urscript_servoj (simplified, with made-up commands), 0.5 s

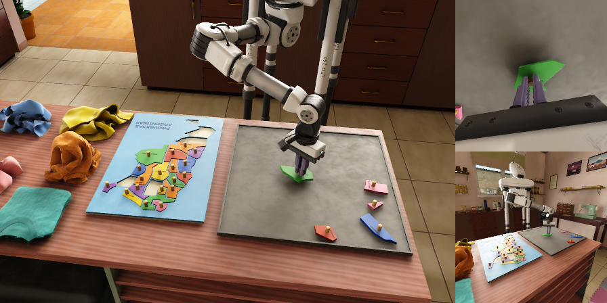R joints 26 102 -104 114 -84 73 107, 636 220 824, 0 0 -100, -36 -93 0, 9. Torso joints 605. Base. Camera 1534 376 1631, -70 -32 -64, -41 91 1
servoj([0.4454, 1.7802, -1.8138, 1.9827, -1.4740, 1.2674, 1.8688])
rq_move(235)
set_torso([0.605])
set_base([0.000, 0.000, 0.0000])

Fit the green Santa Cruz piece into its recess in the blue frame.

servoj([0.7678, 1.8458, -1.7393, 2.1948, -1.4388, 1.2736, 1.5701])
rq_move(254)
set_base([0.000, 0.000, -0.0001])
